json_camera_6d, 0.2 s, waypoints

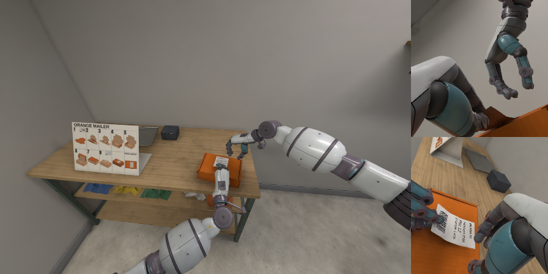R 169 103 796, -8 79 61, -83 -40 40, 31, tips 21 32 153, 30 84 154, 6 84 155. L 86 166 756, 2 -27 96, 6 96 27, 0, tips 22 -47 153, 25 -63 155, 9 -56 78. Base. Head 5 37. Camera 1534, 0 -80 -60
{"right": {"position": [0.169, 0.103, 0.796], "rotation": [-0.557, 0.472, -0.683, -0.826, -0.398, 0.400], "gripper": 0.031, "thumb": [0.021, 0.032, 0.153], "index": [0.030, 0.084, 0.154], "middle": [0.006, 0.084, 0.155]}, "left": {"position": [0.086, 0.166, 0.756], "rotation": [0.998, -0.058, -0.033, 0.065, 0.961, 0.268], "gripper": 0.000, "thumb": [0.022, -0.047, 0.153], "index": [0.025, -0.063, 0.155], "middle": [0.009, -0.056, 0.078]}, "base": [0.000, 0.000, 0.000], "head": [0.086, 0.644]}

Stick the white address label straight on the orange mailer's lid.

{"right": {"position": [0.169, 0.103, 0.796], "rotation": [-0.566, 0.466, -0.680, -0.819, -0.413, 0.399], "gripper": 0.031, "thumb": [0.021, 0.032, 0.153], "index": [0.030, 0.084, 0.154], "middle": [0.006, 0.084, 0.155]}, "left": {"position": [0.086, 0.169, 0.758], "rotation": [0.998, -0.059, -0.033, 0.065, 0.962, 0.267], "gripper": 0.000, "thumb": [0.025, -0.053, 0.151], "index": [0.027, -0.059, 0.153], "middle": [0.009, -0.056, 0.078]}, "base": [0.000, 0.000, 0.000], "head": [0.080, 0.646]}
